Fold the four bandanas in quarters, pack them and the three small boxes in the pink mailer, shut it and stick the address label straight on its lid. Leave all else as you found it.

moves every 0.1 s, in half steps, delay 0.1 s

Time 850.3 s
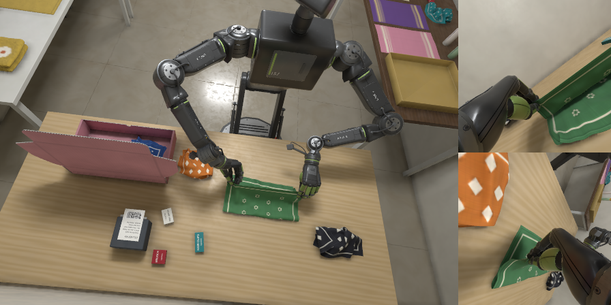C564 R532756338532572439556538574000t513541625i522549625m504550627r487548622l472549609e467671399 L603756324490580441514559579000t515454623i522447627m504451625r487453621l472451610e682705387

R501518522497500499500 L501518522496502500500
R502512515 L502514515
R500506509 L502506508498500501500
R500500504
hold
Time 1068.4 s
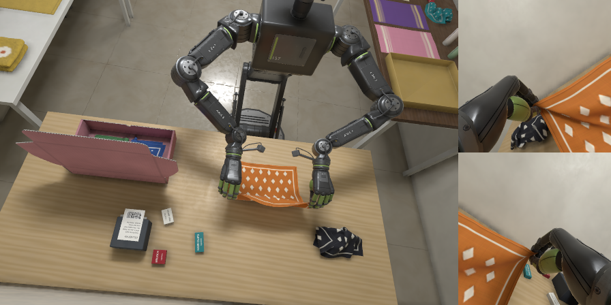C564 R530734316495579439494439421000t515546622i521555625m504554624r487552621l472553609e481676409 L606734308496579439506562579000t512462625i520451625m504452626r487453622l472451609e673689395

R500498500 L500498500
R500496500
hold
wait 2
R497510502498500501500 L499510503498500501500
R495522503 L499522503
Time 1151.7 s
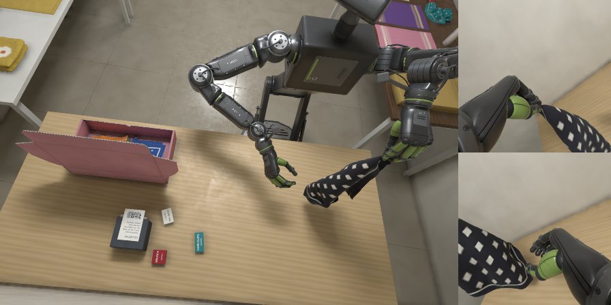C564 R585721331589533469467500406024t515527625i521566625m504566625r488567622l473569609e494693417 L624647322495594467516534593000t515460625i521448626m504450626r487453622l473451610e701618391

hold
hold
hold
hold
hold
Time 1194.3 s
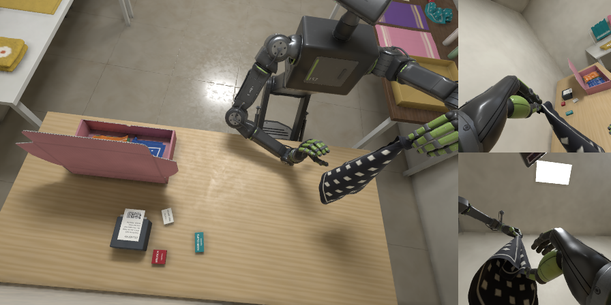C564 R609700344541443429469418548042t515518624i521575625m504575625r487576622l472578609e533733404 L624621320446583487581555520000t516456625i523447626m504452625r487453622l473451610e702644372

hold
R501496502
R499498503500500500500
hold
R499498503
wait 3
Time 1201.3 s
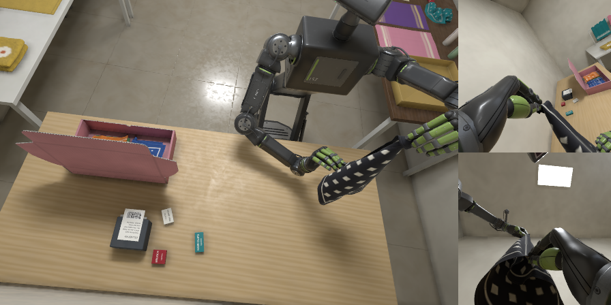C564 R617692334543440432468420550000t515543625i521553626m504548626r487547621l472549609e542730394 L623621320446583487581555520000t516456625i523447626m504452625r487453622l473451610e702644372

hold
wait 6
R494498506504502503500 L502500503499496498500
R489496509510504506500 L505502504499492498500
R483496510517506509500 L508506507501488497500e522498511
R479496512522508511500 L508510507501486497500e526498513
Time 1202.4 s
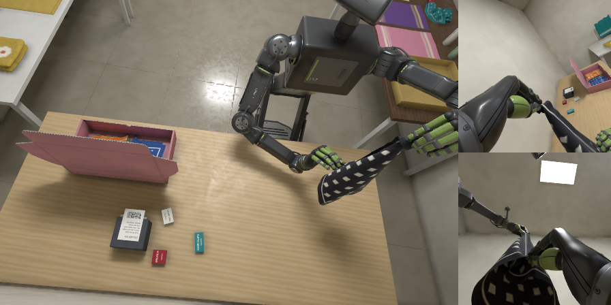C564 R615692334543447427473415545000t515543625i521553626m504548626r487547621l472549609e537730397 L625622320449584484581554525000t516456625i523447626m504453625r487453622l473451610e705644374

R476496511523508512500 L510510506502486499500
R476496511523508512500 L510512506502486499500
R478496510522508511500 L512512505501486497500
R477496508522508511500 L512514505501484497500
R477494508523508512500 L510514506501484497500
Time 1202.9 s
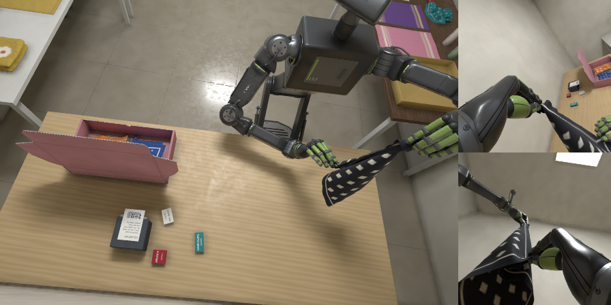C564 R609692336543468415484405528000t515543625i521553626m504548626r487547621l472549609e526730404 L627625321452585479578552535000t516456625i523447626m504453625r487453622l473451610e711644376

R479492507523508512500 L510514506501486497500
R478494505522508511500e470488519 L510516506501486497500
R477494504521510509500 L512516505501484497500
R479494503523510508500 L511516503501482497500
R480492502524508507500 L512518505503482496500
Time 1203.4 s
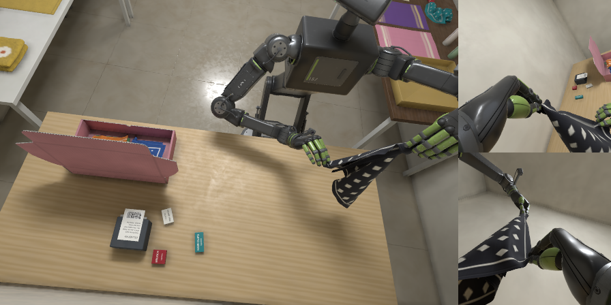C564 R603692337537494407497400505000t515544625i521553627m504548626r487547621l472549609e516727412 L631631321459587472572550549000t516456625i523447627m504453625r487453622l473451610e718645381

R478490501524508507500 L512520505503482496500
R478490501524510507500 L512520505502484499500e519494517
R478490498524510507500 L512522505502484499500
R480488497524510507500 L515522506503482496500
R478488498524510507500 L512522505503482496500
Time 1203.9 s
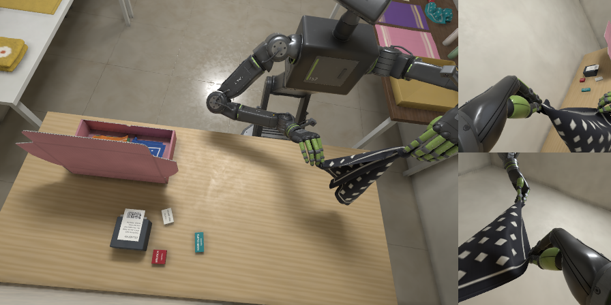C564 R597691336529518406503402482000t515544625i521554627m504548626r487547621l472549609e512723413 L635637322466588468564547561000t516456625i523447627m504453625r487453622l473451610e723643386

R478488498524510507500e482466480 L512524505501484497500
R479488496524508507500 L512526505501484497500
R481488495524508507500 L510524506503482498500
R481486495524510507500 L510524506503482498500
R480486497524510507500 L509526504503482496500
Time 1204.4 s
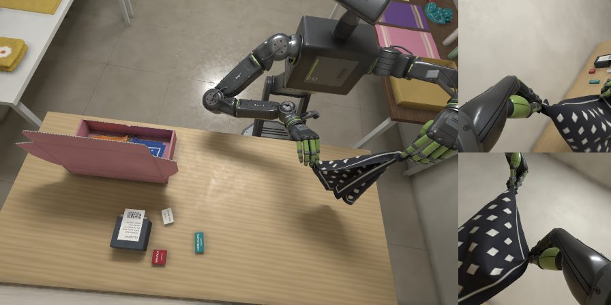C564 R592689335521539410507408461000t515544625i521554627m504548626r487547621l472549609e508716409 L638644322472590466555544571000t516456625i523446627m504453625r487453622l473451610e725644388

R482486496526510506500 L509528504503482496500
R482486496525510504500 L506526506502484499500
R482486496524508503500 L506528506502482499500
R482484496526508502500e503462473 L507528505503482498500
R484484495526510502500e506460469 L506528506503482498500
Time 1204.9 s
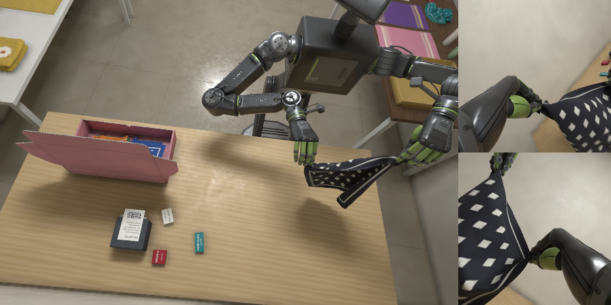C564 R586687334511562423507422438000t515544625i521554627m504548626r487547621l472549609e508705400 L640653323480591464542541581000t517456625i523446627m504453625r487453622l473451610e726643389

R484482495526510502500 L505532504503480498500
R484480495525510500500 L505532504503480498500
R485480497525510500500 L505534504503482498500
R485480494526510502500 L504534507502482499500e494496497
R485478494526510502500 L506536506502482499500e491496496
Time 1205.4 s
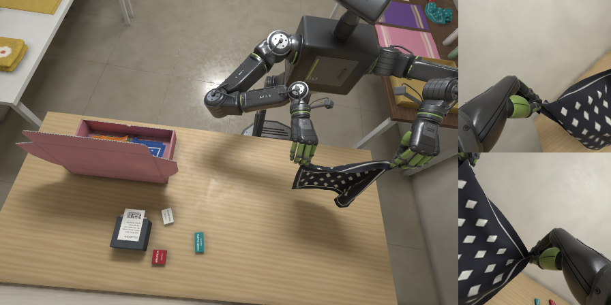C564 R581683332503580440501440420000t515544625i521554627m504548626r487547621l472549609e512695392 L642663323488592464526538589000t517456625i523446627m504453625r487453622l473451610e725643388

R485476494525508500500 L505534504503482498500e488498491
R485476494525508500500 L503536505503482498500e486500487
R485476494526510502500 L501538506503480498500e485500485
R485478494524510503500 L502536503503482498500e485500485
R489482497519506501500e511466487 L502528503502486499500
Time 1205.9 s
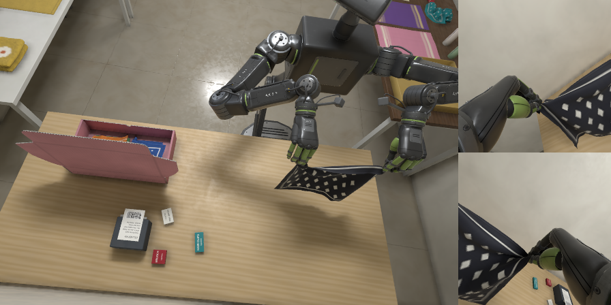C564 R577678331498592461495460408000t515544625i521554627m504549626r487547621l472549609e517686385 L643673324495594465511535593000t517456625i523446627m504453625r487453622l473451610e722643385

R493486499512504500500e498472497 L500520504502490499500
Re497484499
R499496503502502499500 L499500503
hold
R501496502
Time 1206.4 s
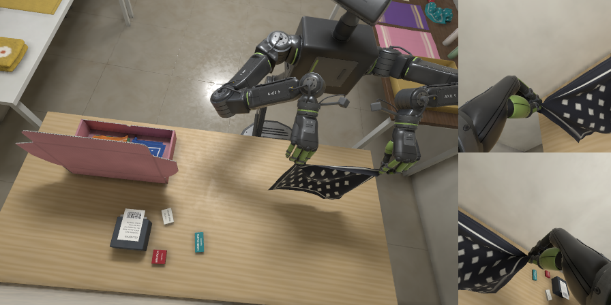C564 R576677331497594466493466406000t515544625i521554627m504549626r487547621l472549609e517682385 L643676324497594466507534594000t517456625i523446627m504453624r487453622l473451610e720643384

hold
hold
hold
hold
hold
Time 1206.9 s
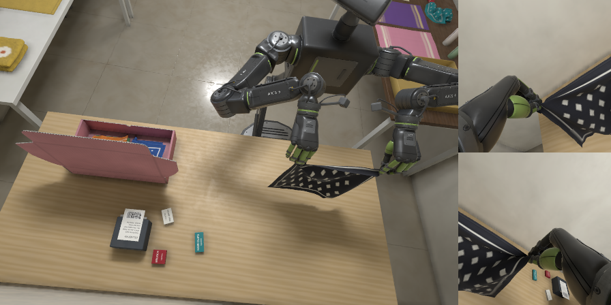C564 R576677331497594466492466406000t515544625i521554627m504549626r487547621l472549609e517682385 L643676324497594466507534594000t517456625i523446627m504453624r487453622l473451610e720643384

hold
hold
hold
hold
hold
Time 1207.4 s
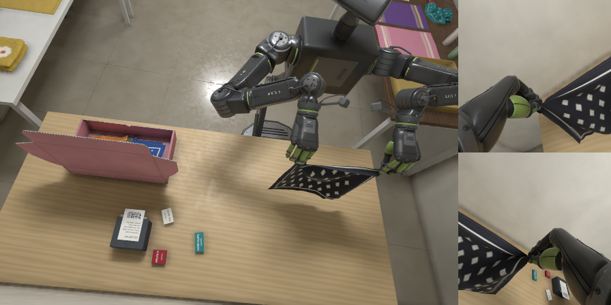C564 R576677331497594466493466406000t515544625i521554627m504549626r487547621l472549609e517682385 L643676324497594466507534594000t517456625i523446627m504453624r487453622l473451610e720643384

hold
hold
hold
hold
hold
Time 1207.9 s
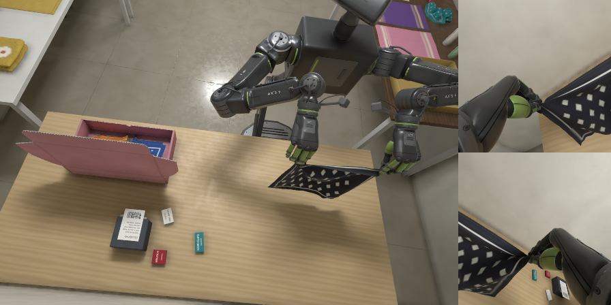C564 R576677331497594466492466406000t515544625i521554627m504549626r487547621l472549609e517682385 L643676324497594466507534594000t517456625i523446627m504453624r487453622l473451610e720643384

hold
hold
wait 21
R501500513e496492505 L503502514
R498504526503500501500e489490509 L505506525503500501500
R495510537504500500500e479484516 L508510535504498500500
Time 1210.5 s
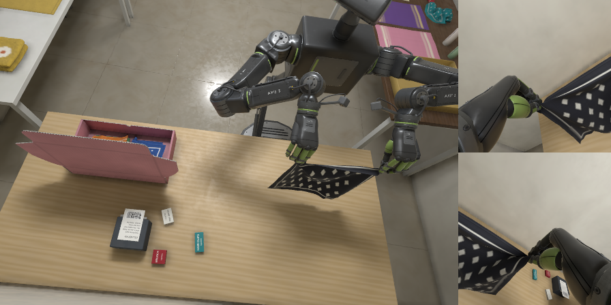C564 R576677332497594466493466406000t515544625i521554627m504549626r487547621l472549609e516681385 L643677326497594466507534594000t517456625i523446627m504453624r487453622l473451610e721643384

R497514543504500500500e474484519 L508514544506500499500
R497512548504500500500e478478519 L507514546504500500500
R498514547506500499500e478478519 L509516545506500499500
R500516546506500499500e482480517 L506516544506500499500
R502518545507500501500e482478517 L505518545507500501500
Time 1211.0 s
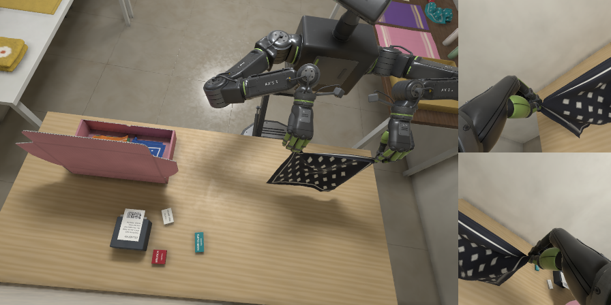C564 R575682344498596471493471405000t515544625i521554627m504549626r487547621l472549609e510676390 L645682337497596471507529595000t517455625i524446627m504453625r487453622l473451610e724643387

R502518549509500500500e483470519 L505520550509500500500
R503520551509500500500e482464521 L505520550508500498500
R504522541508500498500e486470519 L503522542506498499500
R502524529506500499500e490482515 L502526529506500499500
R499532507e491502509 L500534509
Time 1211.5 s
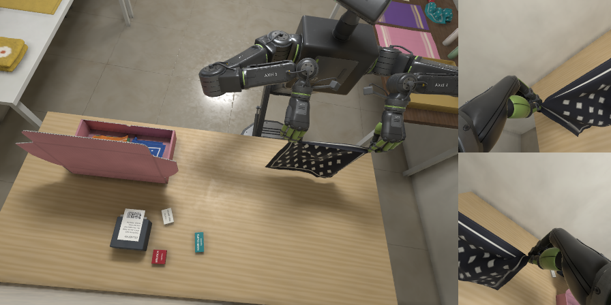C564 R576688356498597478492478403000t515544625i521554627m504549626r487547621l472549609e506669395 L646688349498597477507523597000t517455625i524446627m504453625r487453622l473451610e726643388

R499538489498500501500 L499538489500500500500
R496542477 L499542478496500500500
R496542472496500500500 L499542473496500500500
R498538471494500501500 L499538473494500501500
R497534474494500501500 L499534473494500501500
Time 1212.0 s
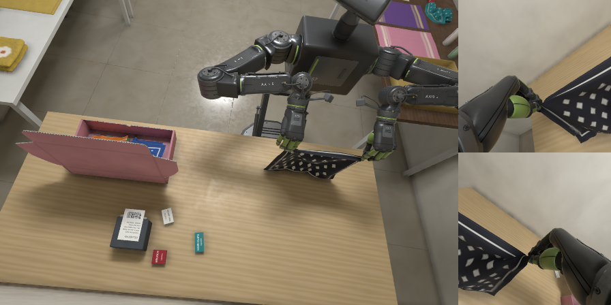C564 R576700350498597476492476403000t515544625i521554627m504549626r487547621l472549609e504675397 L646700343498597475507525597000t517455625i524446627m504453625r487453622l473451610e725650384

R496534472492500502500 L498532471494500501500
R497532470492500502500 L499530469491500500500
R498532467493500499500 L498530467491500500500e493518488
R497532465493500499500 L498530467494500501500e491514489
R495530466492500502500 L499528466494500501500
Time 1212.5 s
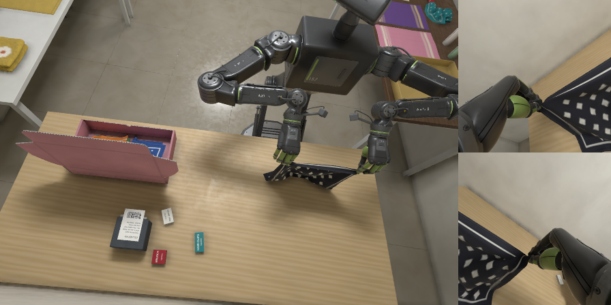C564 R575710341498595470492470405000t515544625i521554627m504549626r487547621l472549609e503681397 L645709334497595469507531595000t517455625i524446627m504453625r487453622l473451610e723656380

R497528465492500502500 L498528464491500500500
R497528463491500500500 L497528463491500500500
R496528463491500500500 L497528463493500499500
R496526463493500499500 L498526464494500501500
R496524463494500501500 L498524464492500502500
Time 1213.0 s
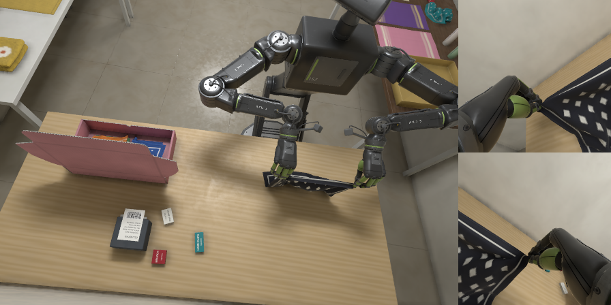C564 R574718330497593463493463407000t515544625i521554627m504549626r487547621l472549609e505687397 L644718323497593463507537593000t517456625i523446627m504453624r487453622l473451610e721663377

R496526463492500502500 L498524464491500500500e489518488
R497526463489500501500 L499526462491500500500e486518487
R497524463489500501500 L499524462489500501500e487522489
R496522463491500500500 L499524462489498501500e486524487
R496522463491500500500 L499522462491498500500e483522486
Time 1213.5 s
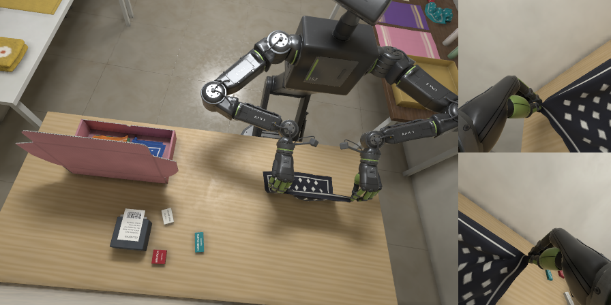C564 R573725319496590456493456410000t515544625i521554627m504549626r487547621l472549609e507692396 L643725312497590456506544589000t517456625i523446627m504453624r487453622l473451610e717668373

R497520461489500501500 L498520460489500501500
R497524461491500500500 L497524461489500501500
R497522461488500500500 L498522460491500500500
R497522461488500500500 L498520460489500501500
R497522461489500501500 L499520462488500502500
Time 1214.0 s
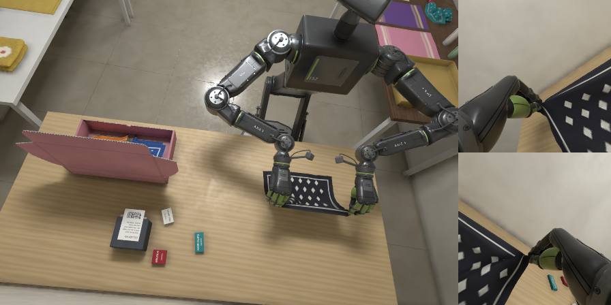C564 R572732307496585448494448415000t515544625i521554627m504549626r487547621l472549609e510697394 L642732300496585448506552585000t517456625i523446627m504453624r487453622l473451610e713675371

R497522461487500501500 L497520463487500501500e481524490
R497520463485500502500 L497520463485500502500e478524489
R498516471487500501500 L500516470488500502500
R499508482491500500500 L501510481491498500500
R498504492 L500502491
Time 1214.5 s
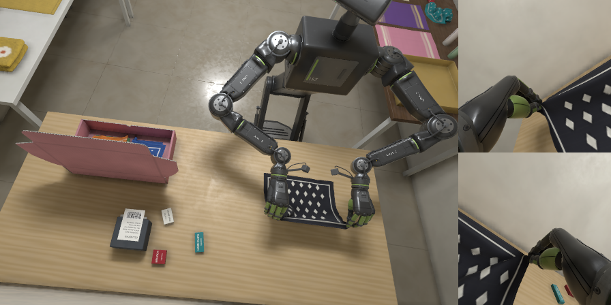C564 R572737298495580440494439421000t515544625i521554627m504549626r487547621l472549609e514702393 L642737291496579439506561579000t517456625i523446627m504453624r487453622l473451610e709681369

L500498500498500501500
R499496503498500501500 L501496502
R501496502
hold
hold
hold
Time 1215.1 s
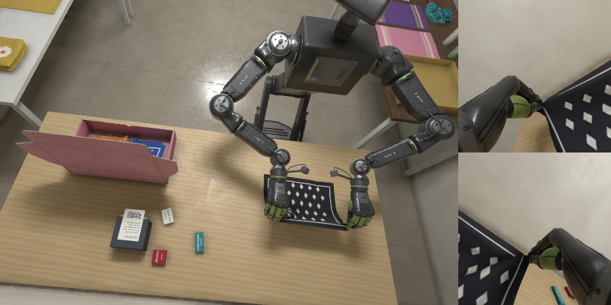C564 R572737297495579439494439421000t515544625i521554627m504549626r487547621l472549609e514703393 L642737290495579439505561579000t517456625i523446627m504453624r487453622l473451610e709682368

hold
R499508503 L501508502498500501500
R500520504497500499500 L502520503497500499500
R500530504496500500500 L500528504496500500500
R501532506494500501500 L501532506496500500500
R501530511 L500530509496500500500e490520499
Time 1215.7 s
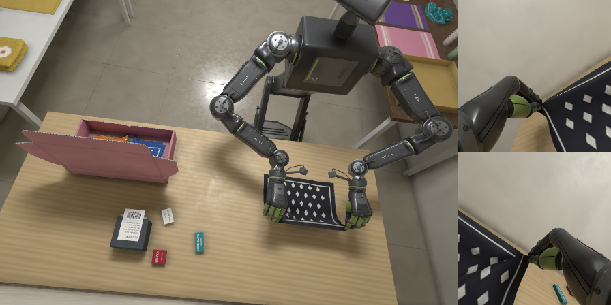C564 R572742297495578437494437423000t515544625i521554627m504549626r487547621l472549609e515707394 L642742291495578437505563577000t517456625i523446627m504453624r487453622l473451610e708687369

R500526516497500499500 L502526515496500500500
R501520527497500499500 L504522528
R502518536e492508511 L504518537498500501500
R504516541498500501500 L504514541
R504514541 L503516542498500501500
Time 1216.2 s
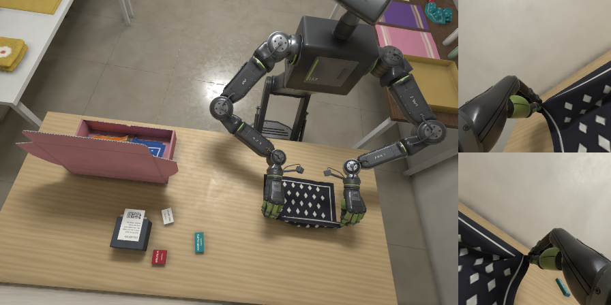C564 R572749304495576435494435424000t515544625i521554627m504549626r487547621l472549609e514710397 L642749297495576435505565576000t517456625i523446627m504453624r487453622l473451610e709691370

R503516539498500501500 L503516537e502510503
R503516537 L504516537
R502514536498500501500 L503512537497500499500
R503514537 L503514537
R503512537497500499500 L504514537
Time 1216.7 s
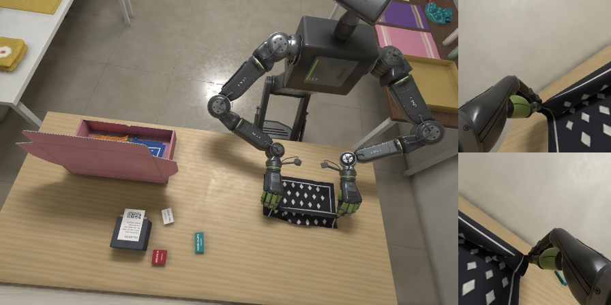C564 R573753313495575434494434425000t515544625i521554627m504549626r487547621l472549609e512713401 L643753306495575434505566575000t517456625i523446627m504453624r487453622l473451610e710694372

R504512537e495506512 L504512537
R504512537 L503512537498500501500
R503512537 L503512537e500512504
R503512539 L503512539e499508503
R503510537 L503510537
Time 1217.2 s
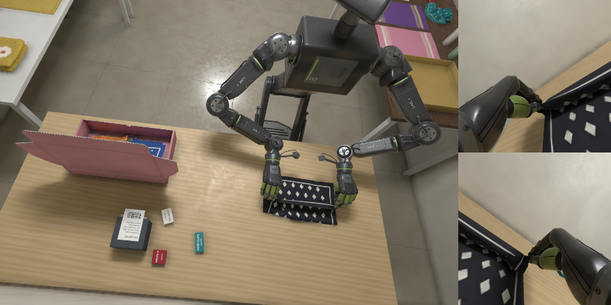C564 R573758324495574433494433426000t515544625i521554627m504549626r487547621l472549609e510716407 L644757317494574433505567574000t517456625i523446627m504453624r487453622l473451610e712698374

R502508529 L503508530
R502506520 L503504519
R501500511
L500500504
hold
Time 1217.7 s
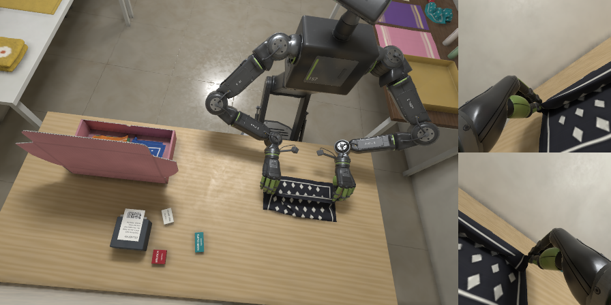C564 R574759329495574433494433426000t515544625i521554627m504549626r487547621l472549609e510717409 L644759322495574433505567574000t517456625i523446627m504453624r487453622l473451610e712700375

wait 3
R501498502 L503496501
R503498501
L502498499
hold
hold
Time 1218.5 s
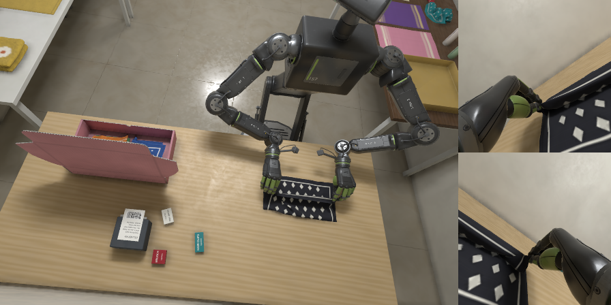C564 R574759329495575434494433426000t515544625i521554627m504549626r487547621l472549609e510717408 L644759322495574433505567574000t517456625i523446627m504453624r487453622l473451610e713700375

hold
R500498509 L500498509
R502500515 L501500513
R502502520 L503502517
R502504524 L503504521
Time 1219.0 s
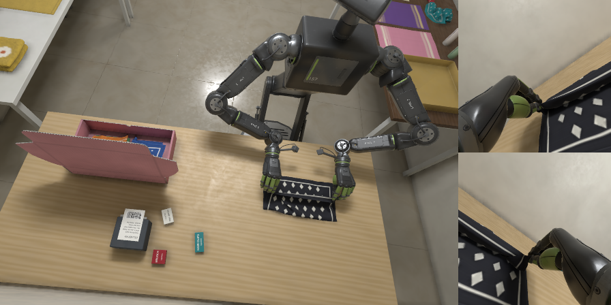C564 R574760332495575434494433426000t515544625i521554627m504549626r487547621l472549609e510718410 L644760324495574433505567574000t517456625i523446627m504453624r487453622l473451610e713701375

R503504526 L501504522
R501504527 L501504522
R501506527 L502506524e496506500
R502506524 L502508524
R502508524e497502504 L501506522
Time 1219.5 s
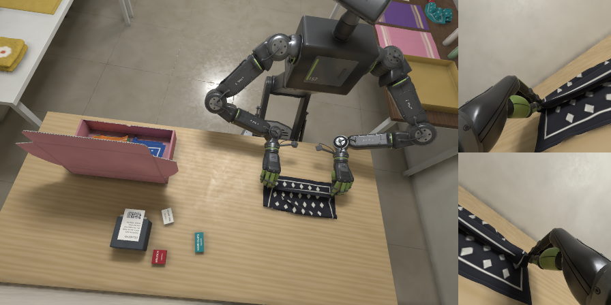C564 R575762338495575434494433426000t515544625i521554627m504549626r487547621l472549609e509719412 L645762330495574433505567574000t517456625i523446627m504453624r487453622l473451610e713703376

R502508524e497500504 L501506522
R502508524 L503508521
R503508526 L501508522e505520513
R503508526 L502510524e507524517
R502510524 L503510521e506520515
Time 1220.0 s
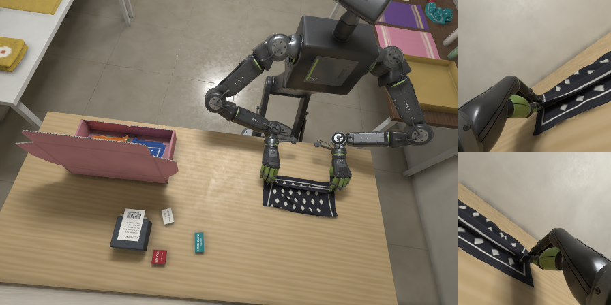C564 R575765345495575434494433426000t515544625i521554627m504549626r487547621l472549609e509721415 L645765336495574433505567574000t517456625i523446627m504453624r487453622l473451610e714707379

R501508518 L503508517
R501504511 L502504512
R501502506
hold
hold
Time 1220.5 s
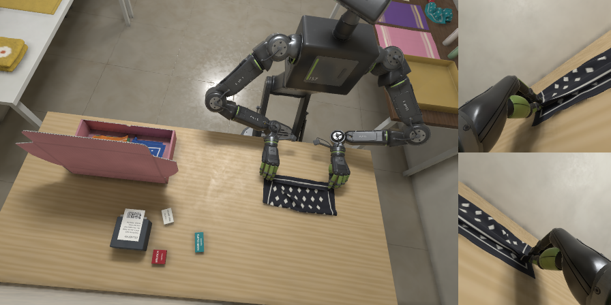C564 R575766347495575434494433426000t515544625i521554627m504549626r487547621l472549609e509722416 L645766339495574433505567574000t517456625i523446627m504453624r487453622l473451610e714709380

hold
Rt501516494i500488496m500496497r500502501l500501500 Lt500483493i497513495m500502499r500498500l499498500
Rt500503498i500498498m500505499r500508501l499506500 Lt499496497i498500499m500493500r500493500l498492500
Rt500489499i500509500m500511500r499515501l499518501 Lt499511499i498492499m500484501r499483500l499485501
Rt499485499i499513500m500514500r500516500l501514500 Lt499517500i499489499r500486500l500483500
Rt500484499i500515499m500513500r500512500l501511500 Lt499519500i498486499m501486500r501492499l501491499
